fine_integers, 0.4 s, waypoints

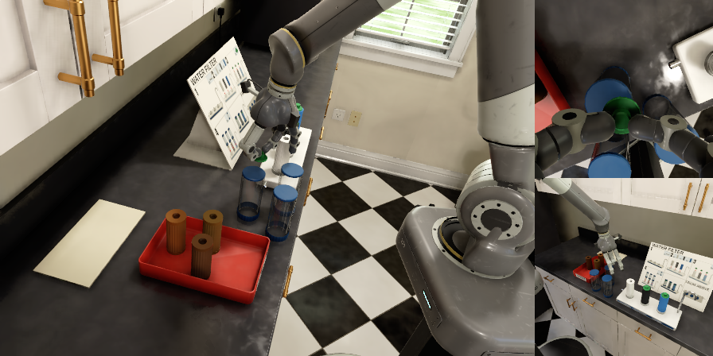R 425 -335 1104, 10 -9 -99, -69 -72 -1, 10, tips 0 -20 158, 30 95 176, 0 14 160, -30 94 176. Camera 518 470 1640, -12 -79 -60, -99 4 14
42507,-33526,110350,28704,-11512,1997,1019,0,-1968,15804,3035,9527,17560,0,1382,16012,-3034,9430,17583

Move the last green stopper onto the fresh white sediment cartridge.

35834,-46231,111029,28540,-11696,2007,0,0,-1514,15556,3034,9557,17517,0,675,15649,-3034,9440,17575
